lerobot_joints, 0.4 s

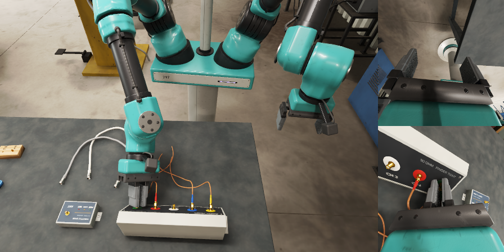R joints -12 55 83 56 -20 74, 807 -91 65, 81 8 -58, 44 -74 51, 9. L joints -2 26 112 -28 46 22, 566 314 149, 0 0 -100, 0 -100 0, 94. Camera 1048 82 633, -67 -10 -74, -14 99 -1
{"right_j1.pos": -11.7, "right_j2.pos": 54.6, "right_j3.pos": 83.4, "right_j4.pos": 56.3, "right_j5.pos": -19.9, "right_j6.pos": 73.8, "right_grip.pos": 9, "left_j1.pos": -1.5, "left_j2.pos": 26.1, "left_j3.pos": 112.2, "left_j4.pos": -28.5, "left_j5.pos": 46.0, "left_j6.pos": 22.3, "left_grip.pos": 100}

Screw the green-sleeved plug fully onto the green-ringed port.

{"right_j1.pos": -11.8, "right_j2.pos": 54.7, "right_j3.pos": 83.5, "right_j4.pos": 56.0, "right_j5.pos": -20.3, "right_j6.pos": 98.3, "right_grip.pos": 0, "left_j1.pos": -1.5, "left_j2.pos": 26.1, "left_j3.pos": 112.2, "left_j4.pos": -28.4, "left_j5.pos": 46.0, "left_j6.pos": 22.3, "left_grip.pos": 100}
